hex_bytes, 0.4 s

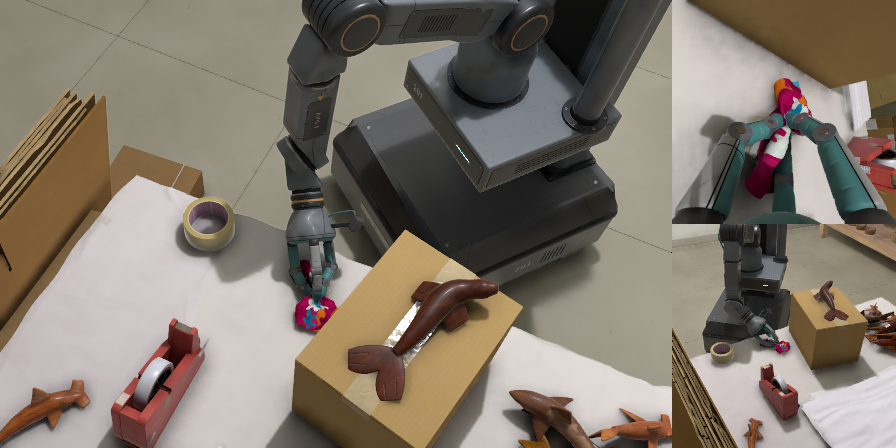R 56 1291 674, 13 54 -83, -81 -42 -40, 1, tips 0 -9 148, 8 4 149, -7 4 149. Camera 1708, 6 84 53, 100 -7 0

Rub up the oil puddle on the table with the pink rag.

77874E6BE7FF800800AA6800800800800800800800800800
